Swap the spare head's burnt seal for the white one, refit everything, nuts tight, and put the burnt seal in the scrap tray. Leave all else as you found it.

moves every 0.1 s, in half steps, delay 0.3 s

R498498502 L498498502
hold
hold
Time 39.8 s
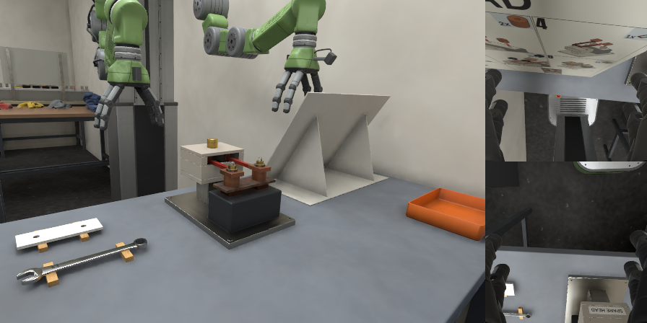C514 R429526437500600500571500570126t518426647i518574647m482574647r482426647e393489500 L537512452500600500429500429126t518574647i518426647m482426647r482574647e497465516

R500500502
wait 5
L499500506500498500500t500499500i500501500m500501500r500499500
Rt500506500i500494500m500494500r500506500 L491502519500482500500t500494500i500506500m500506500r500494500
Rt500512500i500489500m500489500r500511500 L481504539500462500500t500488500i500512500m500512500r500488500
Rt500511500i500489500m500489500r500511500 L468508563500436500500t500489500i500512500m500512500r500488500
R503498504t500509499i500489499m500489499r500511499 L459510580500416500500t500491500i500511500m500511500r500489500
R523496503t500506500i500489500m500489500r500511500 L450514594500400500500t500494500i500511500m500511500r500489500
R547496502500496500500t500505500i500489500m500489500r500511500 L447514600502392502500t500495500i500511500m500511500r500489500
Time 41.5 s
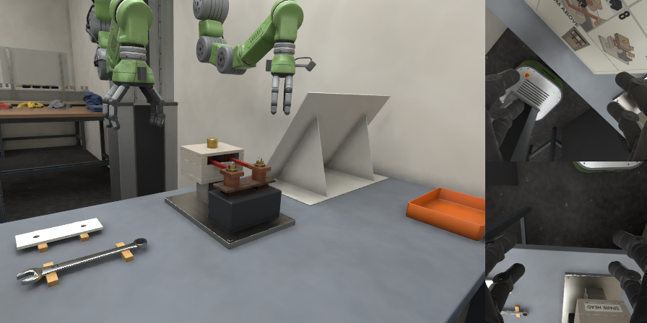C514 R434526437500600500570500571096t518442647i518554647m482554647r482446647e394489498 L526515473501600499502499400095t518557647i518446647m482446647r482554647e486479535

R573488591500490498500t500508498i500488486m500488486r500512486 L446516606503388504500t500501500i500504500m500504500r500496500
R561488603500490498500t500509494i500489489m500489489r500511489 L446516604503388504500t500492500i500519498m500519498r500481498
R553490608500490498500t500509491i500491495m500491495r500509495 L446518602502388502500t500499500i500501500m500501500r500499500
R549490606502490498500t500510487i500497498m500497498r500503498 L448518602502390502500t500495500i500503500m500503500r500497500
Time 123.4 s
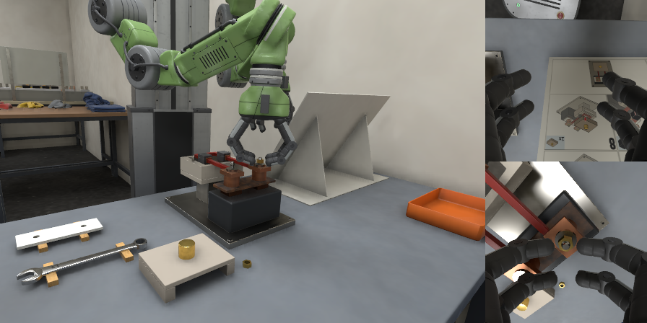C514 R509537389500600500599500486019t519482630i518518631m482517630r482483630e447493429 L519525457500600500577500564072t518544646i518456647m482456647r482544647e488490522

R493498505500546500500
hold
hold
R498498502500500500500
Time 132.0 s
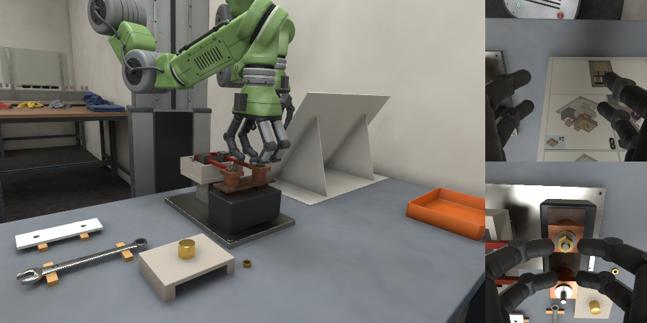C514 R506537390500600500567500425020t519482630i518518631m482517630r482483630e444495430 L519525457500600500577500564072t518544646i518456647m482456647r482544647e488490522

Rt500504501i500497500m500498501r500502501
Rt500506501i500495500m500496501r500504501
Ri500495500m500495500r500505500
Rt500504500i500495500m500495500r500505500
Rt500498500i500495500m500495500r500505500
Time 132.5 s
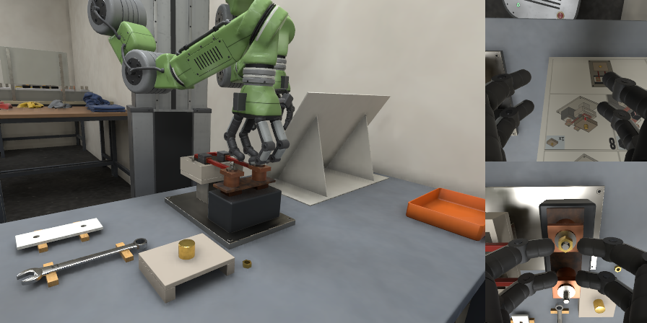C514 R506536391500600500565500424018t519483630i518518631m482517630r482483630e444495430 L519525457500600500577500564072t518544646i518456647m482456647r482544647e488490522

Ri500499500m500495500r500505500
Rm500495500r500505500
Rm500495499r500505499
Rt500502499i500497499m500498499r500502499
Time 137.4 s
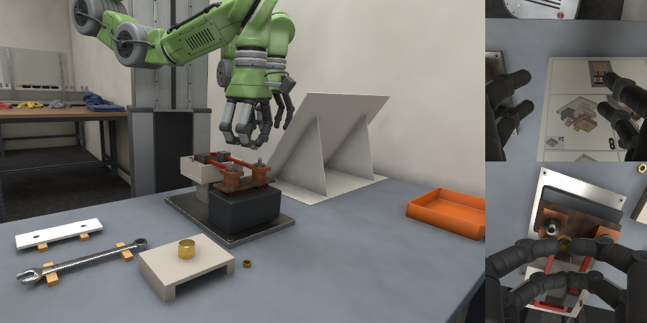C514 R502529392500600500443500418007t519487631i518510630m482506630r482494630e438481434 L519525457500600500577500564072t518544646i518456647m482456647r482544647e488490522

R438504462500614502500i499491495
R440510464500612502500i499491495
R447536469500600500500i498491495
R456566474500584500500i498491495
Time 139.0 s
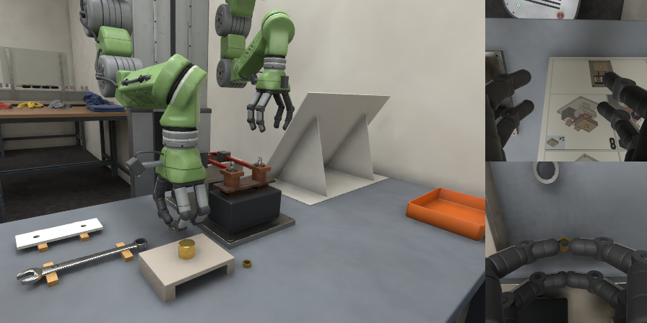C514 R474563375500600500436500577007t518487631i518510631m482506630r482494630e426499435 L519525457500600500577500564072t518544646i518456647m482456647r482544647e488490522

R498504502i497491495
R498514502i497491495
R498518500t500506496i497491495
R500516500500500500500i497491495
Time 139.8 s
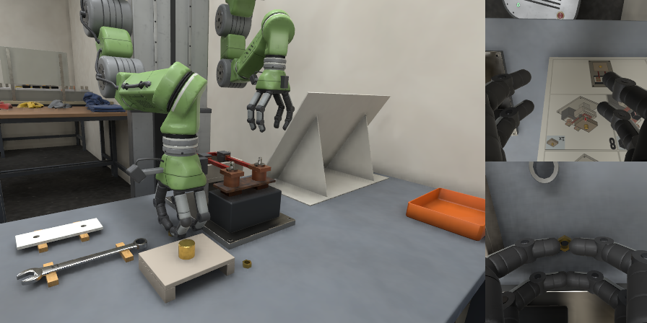C514 R474567375500600500436500576007t519488631i518511631m482506630r482494630e426499435 L519525457500600500577500564072t518544646i518456647m482456647r482544647e488490522

Ri497491495
Rt500503498i499495497m500497498r500503498
Rt500500501i500499500m500499500r500501500
Rt500499500i500501500m500501500r500499500
Rt500498500i500502500m500502500r500498500
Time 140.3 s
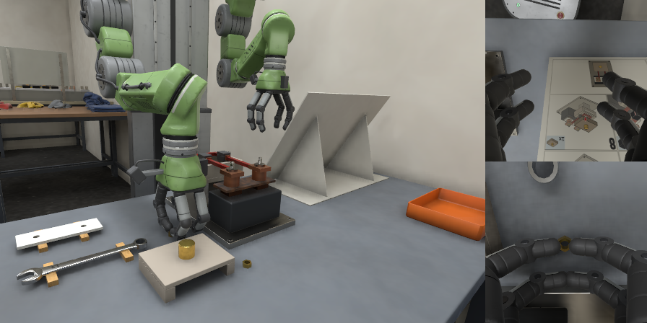C514 R474567375500600500436500576007t519488630i518511631m482506630r482494630e426499435 L519525457500600500577500564072t518544646i518456647m482456647r482544647e488490522

Rt500497500i500503500m500502500r500498500
Rt500496500i500504500m500503500r500497500
R500498500t500494500i500507500m500510500r500490500
Rt500497500i500505500
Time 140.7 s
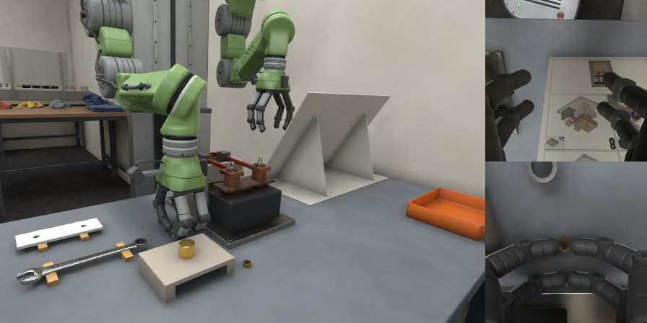C514 R474567375500600500436500576009t519486630i518512631m482508630r482492630e426499435 L519525457500600500577500564072t518544646i518456647m482456647r482544647e488490522

hold
Rm500504501r500496501
hold
hold
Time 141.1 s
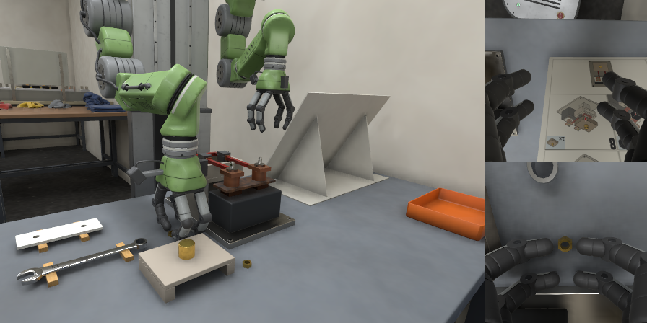C514 R474567375500600500436500576020t519481631i518518631m482516630r482484630e426499435 L519525457500600500577500564072t518544646i518456647m482456647r482544647e488490522

R498486502 L494494489
R498466502 L485484464
R500450500 L473474435
R500446500 L461464408
R500458500 L455462391
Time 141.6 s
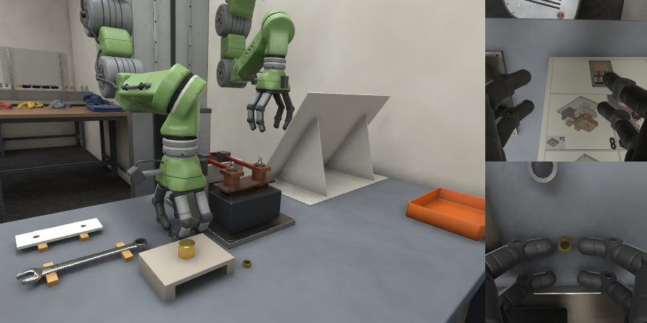C514 R474566375500600500436500577021t519482631i518518631m482518631r482482631e426499435 L519525456500600500577500564072t518544646i518456647m482456647r482544647e489490522

L452470384
R498494500 L449490380
R498500502 L449512380
L452528384
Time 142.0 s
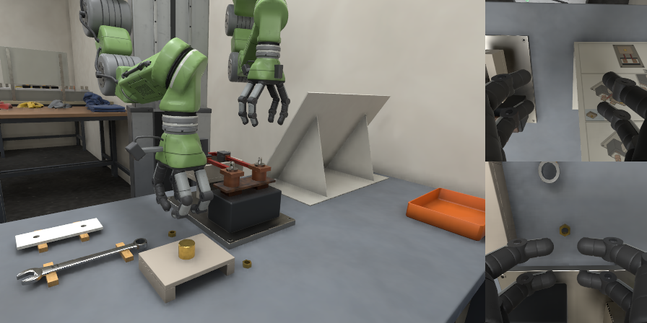C514 R474557375500600499436501576021t519482631i518518631m482518631r482482631e425498435 L512519439500600501577499564072t518544646i518456647m482456647r482544647e499484509

L454534385
L458530399496500501500
L467522424
L480512454
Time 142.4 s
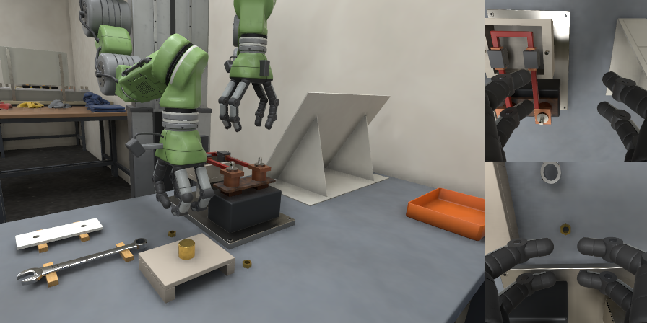C514 R474556375500600500436500576021t519482631i518518631m482518631r482482631e426497435 L503521415500600501577499564072t518544646i518456647m482456647r482544647e501485486

L491504481
hold
hold
hold
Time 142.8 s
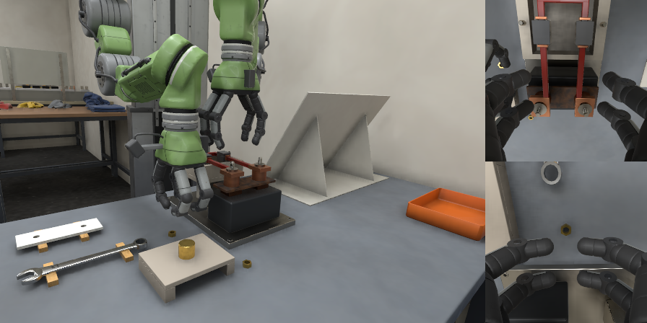C514 R474556374500600500436500576021t519482631i518518631m482518631r482482631e426497435 L496526398500600501577499564072t518544646i518456647m482456647r482544647e500489470

hold
hold
R500500500
hold
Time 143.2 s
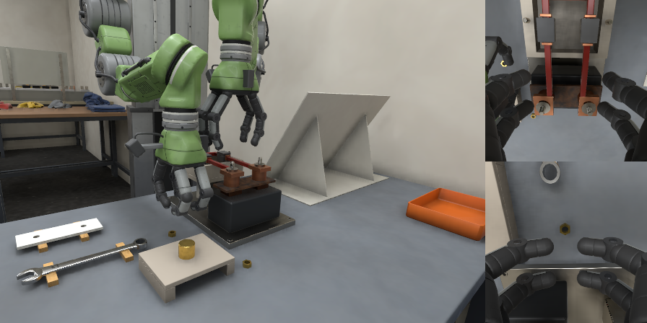C514 R474556375500600500436500576021t519482631i518518631m482518631r482482631e426497435 L496526397500600500577500564072t518544646i518456647m482456647r482544647e500489469

hold
R500498502
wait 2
Rt499494506i500507506m500506506r500494506
Rt499480514i500523515m500523515r500477515
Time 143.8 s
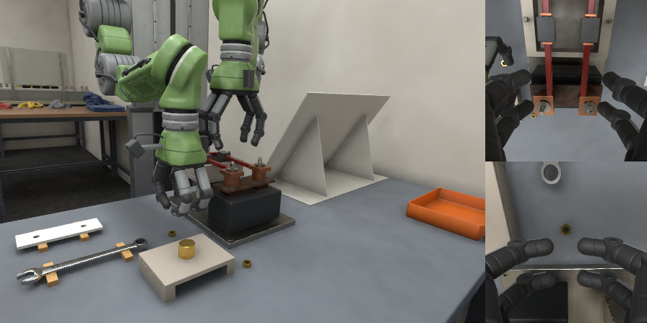C514 R474556375500600500436500576021t519482631i518518631m482518631r482482631e426497435 L496526397500600500577500564072t518544646i518456647m482456647r482544647e500489470

Rt500460517i500543517m500543517r500457517
Rt500454510i500547509m500548509r500452509
Rt500465502
Rt500482498i500517498m500517498r500483498
hold
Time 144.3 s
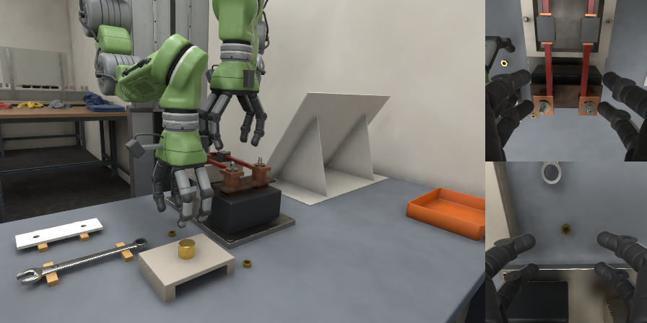C514 R474556374500600500436500576080t518453648i518549648m482549648r482451648e426497435 L496526397500600500577500564072t518544646i518456647m482456647r482544647e500489469

Ri500502499
Rt500505500i500497500m500497500r500503500 L500502502
Rt500511500i500492500m500491500r500509500 L500518502
Rt500512500i500489500m500489500r500512500 L502534502e501514506
Rt500509499i500489499m500490499r500510499 L502540500e501512506
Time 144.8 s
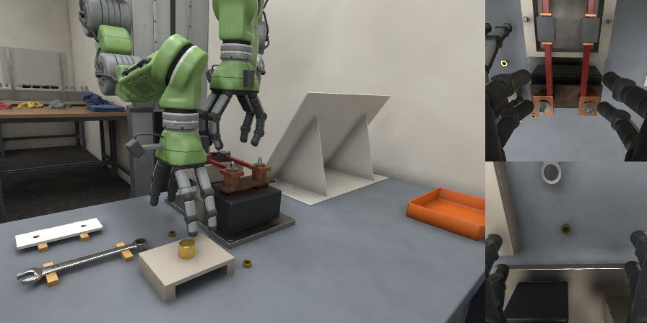C514 R474556375500600500436500576126t518426647i518574647m482574647r482426647e426497435 L496526397500600500577500564072t518544646i518456647m482456647r482544647e500489469

Rt500506499i500490499m500490499r500510499 L500536502
Rt500505500i500489500m500490500r500511500 L498532502
Rt500505500i500488500m500488500r500512500 L498528502
Rt500506500i500488500m500488500r500512500 L500518502
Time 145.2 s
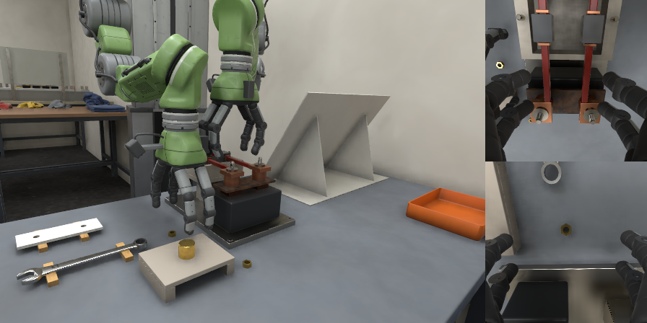C514 R474556374500600500436500576107t518439647i518562647m482563647r482438647e426497435 L496532397500600500577500564072t518544646i518456647m482456647r482544647e500492470

Rt500507500i500488500m500489500r500512500
Rt500508500i500488500m500488500r500512500
Rt500508500i500490500m500489500r500511500
Rt500508500i500495500m500495500r500505500
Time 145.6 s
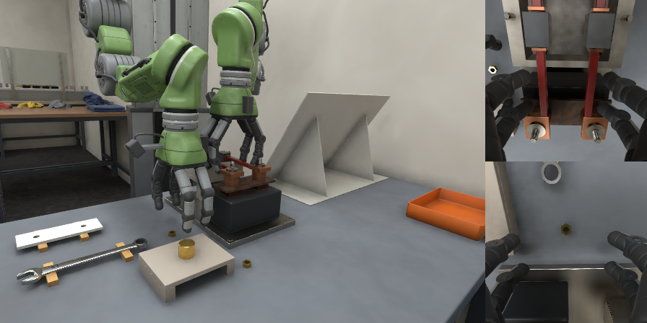C514 R474556375500600500436500576087t518446647i518549647m482549647r482451647e426498435 L496538397500600500577500564072t518544646i518456647m482456647r482544647e500494471

Rt500509500i500496500m500496500r500504500
Rt500509500 L499498504
Rt500505500
Rt500501500i500498500m500498500r500502500
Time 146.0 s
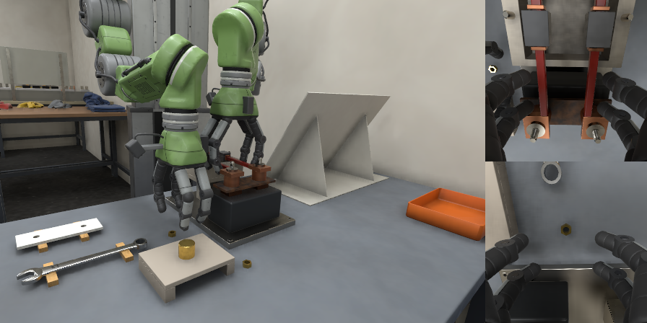C514 R474556375500600500436500576066t518455647i518537647m482537647r482463647e426498435 L496538397500600500577500564072t518544646i518456647m482456647r482544647e500494471

Rt500504500i500493499m500492499r500507499
Rt500502500i500500499m500499500r500500499
R500498502i500501500r500499500
Lt500494501i500506500m500506500r500494500
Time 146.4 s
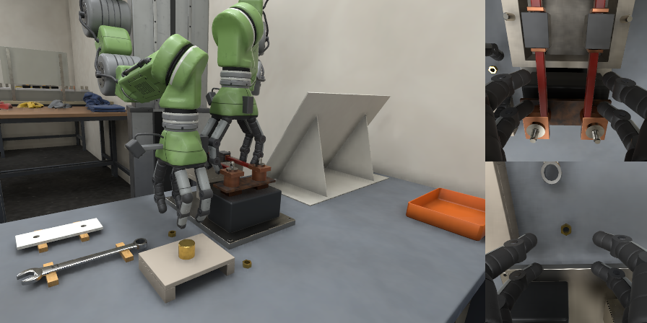C514 R474556375500600500436500576056t518463647i518535647m482536647r482465647e426498435 L496538397500600500577500564072t518544646i518456647m482456647r482544647e500494472

Lt500488501i500511500m500511500r500489500
R498498502i500501500r500499500 Lt500488500i500512500m500512500r500488500
Lt500498500i500504500m500504500r500496500
Lt500492498i500513498m500512498r500487498
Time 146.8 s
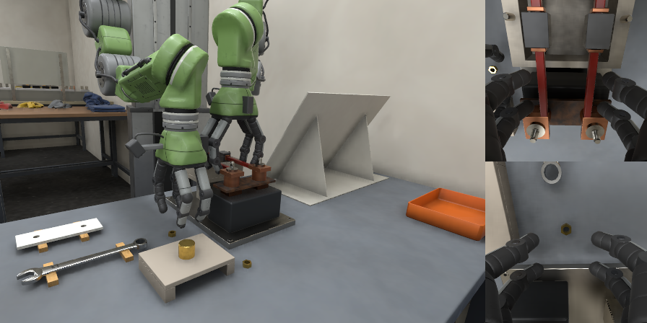C514 R474556375500600500436500576053t518465647i518534646m482534647r482466646e426498435 L496538397500600500577500564071t518543646i518457647m482457647r482543647e500494472

Lt500483496i500524494m500524494r500476494
Lt500478494i500531491m500531491r500469491
hold
Lm500529491
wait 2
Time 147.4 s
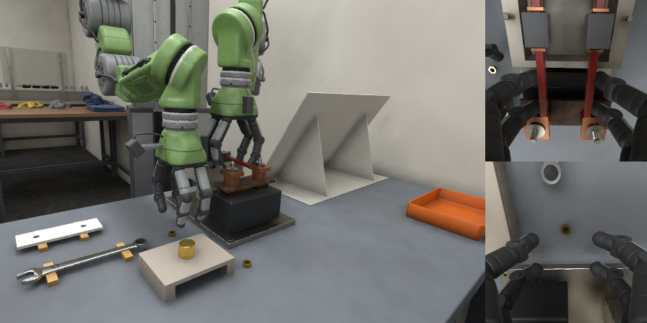C514 R474556375500600500436500576054t518465647i518535646m482534647r482465646e426498435 L496538397500600500577500564052t518534646i518466646m482466646r482534646e500494472

hold
L500492502
L500482502
L498474502
L498472502
L498472502
L500472502
L500472502
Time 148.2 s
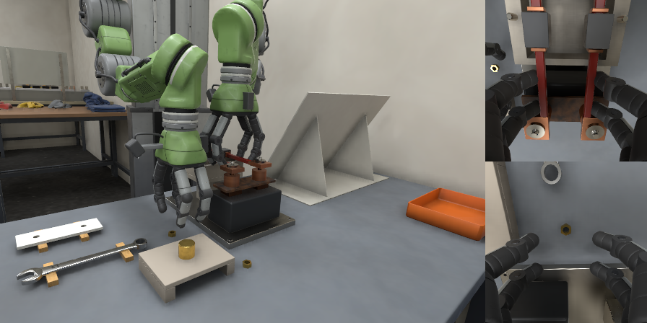C514 R474556375500600500436500576054t518465647i518535646m482534647r482465646e426498435 L496535397500600500577500564052t518534646i518466646m482466646r482534646e500493471

L500474502
L500478502
hold
hold
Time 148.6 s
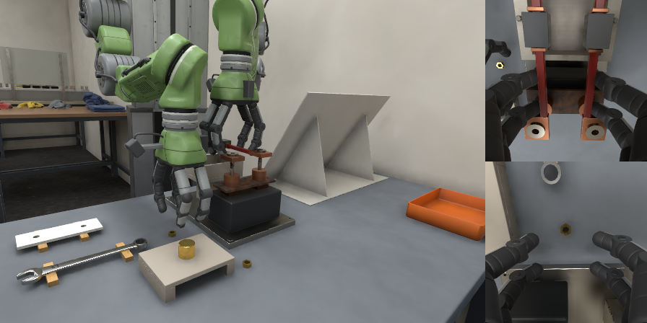C514 R474556375500600500436500576054t518465647i518535646m482534647r482465646e426498435 L496530397500600500577500564052t518534646i518466646m482466646r482534646e500491471

hold
hold
R507476507e502502498 L496490529e502488526
R516452510e504504497 L492484560e502480556
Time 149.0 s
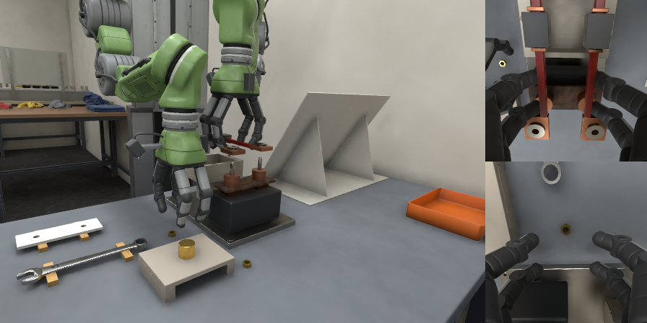C514 R474556375500600500436500576054t518465647i518535646m482534647r482465646e426498435 L496528397500600500577500564052t518534646i518466646m482466646r482534646e500490470

R526426515e507504495 L488480590e504476584
R533412518e513502490 L487480609e506474602
R537402517e518498485 L486482617e509474608
R539404519e522496483 L487484613e512480603
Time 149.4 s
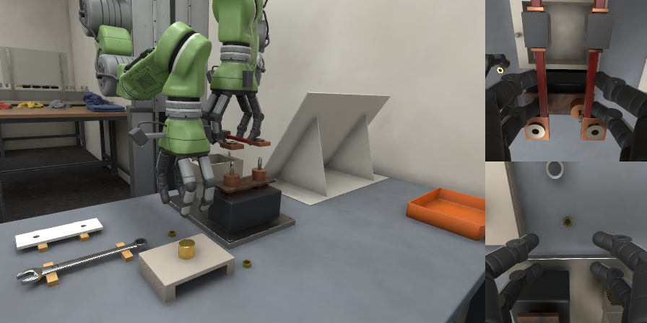C514 R476550375500600499436501576054t518465647i518535646m482534647r482465646e426498435 L495526404500600499577500564052t518534646i518466646m482466646r482534646e500488476

R554418523 L489488592
R568442527 L491492568
R575482534 L493494537
R576520536
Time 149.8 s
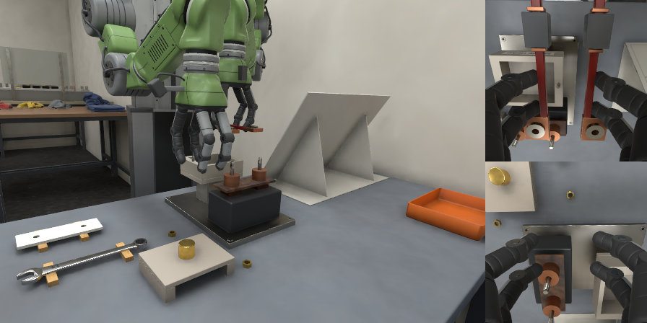C514 R483531380501600498436502577054t518465647i518535646m482535647r482465646e431497431 L492522427500600499577501564052t518534646i518466646m482466646r482534646e501484498

R563534530 L498498502
R545528520
R522514511
R505504507
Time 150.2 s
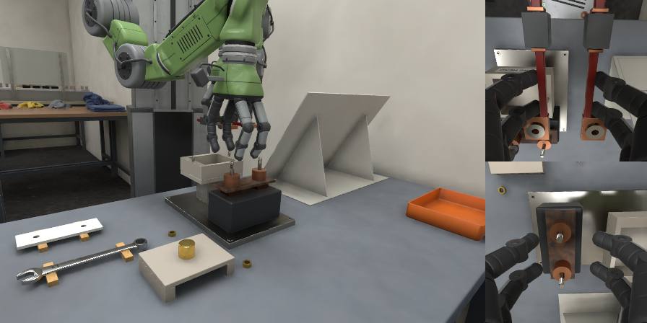C514 R499529386499600500436500576054t518465647i518535646m482535647r482465646e440492429 L491522434500600499577500564052t518534646i518466646m482466646r482534646e503483506

hold
Re492466503
hold
hold
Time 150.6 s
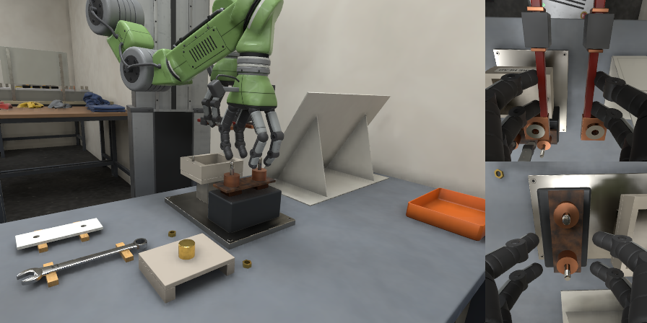C514 R504532388500600500436500576054t518465647i518535646m482534647r482465646e443494429 L492522434500600500577500564052t518534646i518466646m482466646r482534646e503483506

R498498498 L498500500
hold
hold
Re494466503
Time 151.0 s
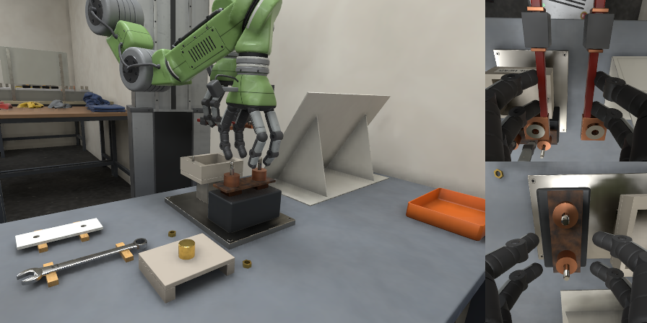C514 R503532388500600500436500576054t518465647i518535646m482535647r482465646e443494429 L491522434500600500577500564052t518534646i518466646m482466646r482534646e503483506

Re494466503
hold
R498510500
R498526500500502500500
R498538500
R498540502
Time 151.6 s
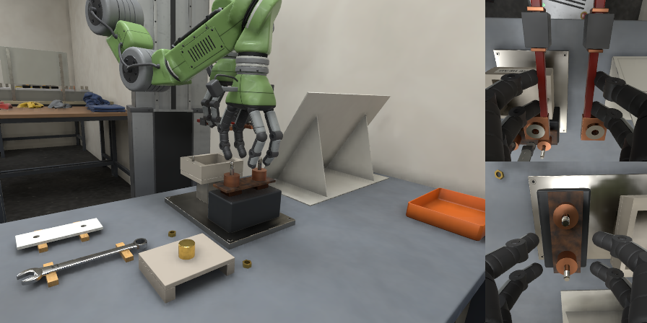C514 R503532388500600500436500576054t518465647i518535646m482535647r482465646e443494429 L491522434500600500577500564052t518534646i518466646m482466646r482534646e503483506

R496536503
R496534503
R498526500
hold
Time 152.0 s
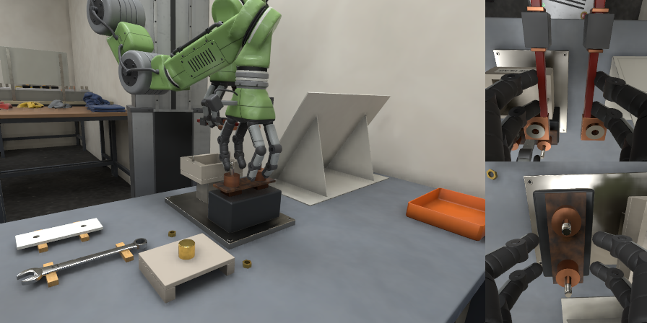C514 R503539388500600500436500577054t518465647i518535646m482534647r482465646e442496430 L491522434500600500577500564052t518534646i518466646m482466646r482534646e503483506

hold
R498498502
hold
hold
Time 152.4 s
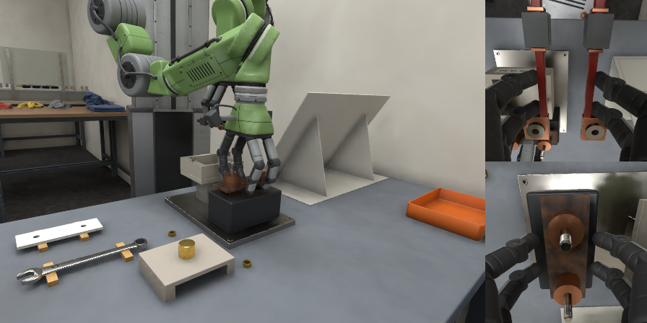C514 R503544388500600500436500577054t518465647i518535646m482535647r482465646e441497430 L491522434500600500577500564052t518534646i518466646m482466646r482534646e503483506

hold
R498498502
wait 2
Rt500505500i500495500m500495500r500505500
Ri500490500r500510500
Rt500505500i500495500m500495500r500505500
Rt500505500i500495500m500495500r500505500
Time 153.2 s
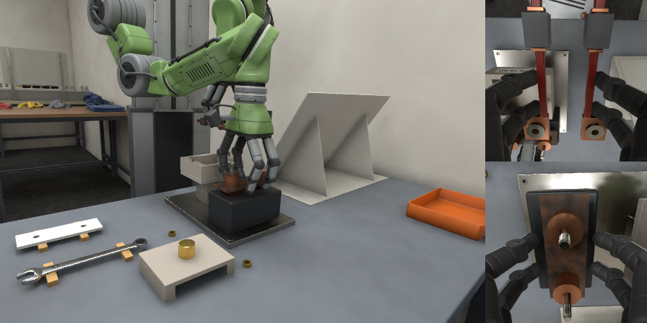C514 R503544388500600500436500577054t518465647i518535646m482534647r482465646e441497431 L491522434500600500577500564052t518534646i518466646m482466646r482534646e503483506

Rt500505500i500501500m500495500r500499500
Rt500505499i500491498m500492498r500509498
Rt500512496i500480494m500481494r500520494
Rt500520493i500469489m500471489r500530489
Rt500520493i500470489m500471489r500530489
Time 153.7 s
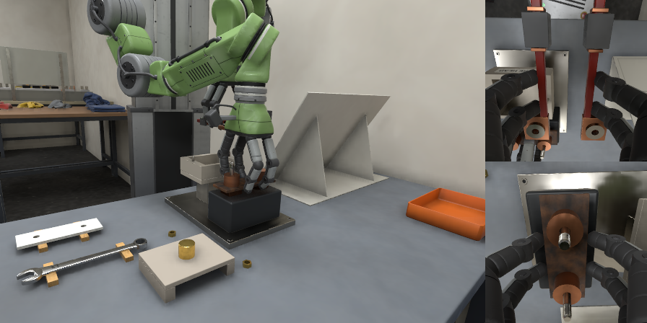C514 R503544388500600500436500577042t518471647i518529647m482529647r482471647e441497431 L491522434500600500577500564052t518534646i518466646m482466646r482534646e503483506

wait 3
R498488502
R498470502
R498456502
R498450502
R498450502 Lt500481495i500530490
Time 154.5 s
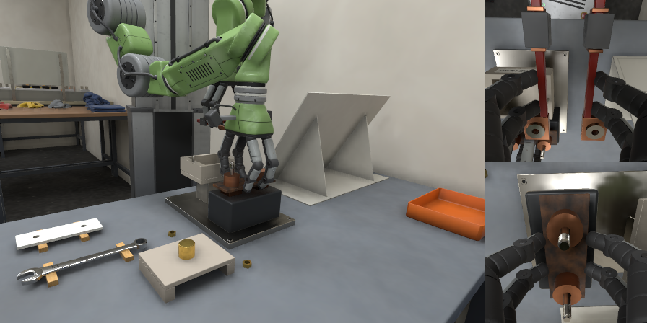C514 R503544388500600500436500577038t518473646i518527646m482527646r482473646e441497431 L491522434500600500577500564052t518534646i518466646m482466646r482534646e503483506

R500450500
R494452501
R484456500
R460464500
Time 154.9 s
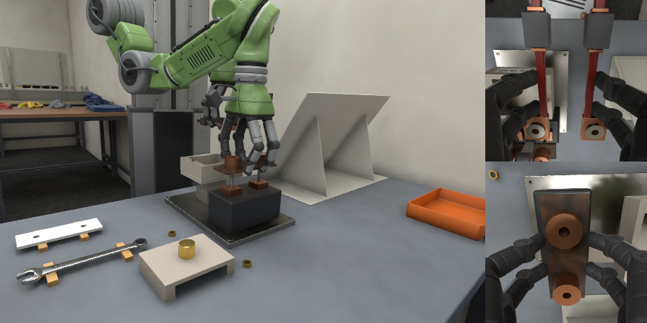C514 R503535388500600500436500577038t518473646i518527646m482527646r482473646e442495430 L491522434500600500577500564052t518534646i518466646m482466646r482534646e503483506

R431472497
R409484497
R400498494
R398514494
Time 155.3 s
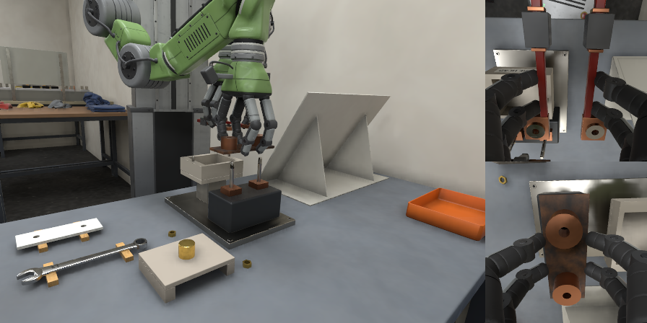C514 R500526388500600500436500577038t518473646i518527646m482527646r482473646e441492430 L491522434500600500577500564052t518534646i518466646m482466646r482534646e503483506

R402526493
R408542495
R417556495
R431570497500498502500
